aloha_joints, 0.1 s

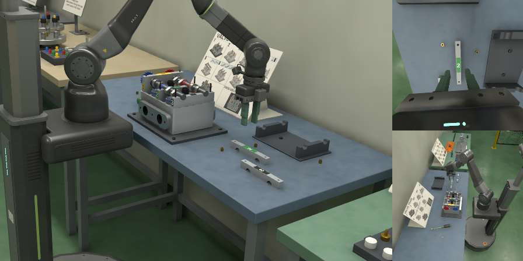R joints 35 46 80 0 54 -129, 459 -362 120, -1 1 -100, 100 6 -1, 36. Torso joints 545. Base. Camera -646 -1530 695, 57 74 -36, 81 -59 5
[0.614, 0.807, 1.402, -0.001, 0.943, -2.246, 0.32, 0.545, 0.000, 0.000, 0.000]

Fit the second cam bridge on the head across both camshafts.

[0.632, 0.872, 1.385, -0.004, 0.883, -2.210, 0.32, 0.545, 0.000, 0.000, 0.000]
